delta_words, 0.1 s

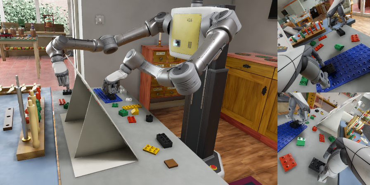R -378 376 1091, 14 99 6, 38 0 -92, 15, tips 16 29 122, 18 72 124, 7 47 81, -11 44 71. L -132 386 1041, -8 99 15, 86 0 50, 10, tips 17 -32 122, 18 -67 123, 7 -49 68, -11 -47 61. Base. Camera 414, 2 33 94, 100 -5 0

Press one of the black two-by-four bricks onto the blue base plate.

R up 1 tipaway 0 open 1t500499500i500500500m500500500r500500500 L right 1 up 3 away 1 tipaway 0 open 10t499506501i499492501m500500506r500503507 B500500500
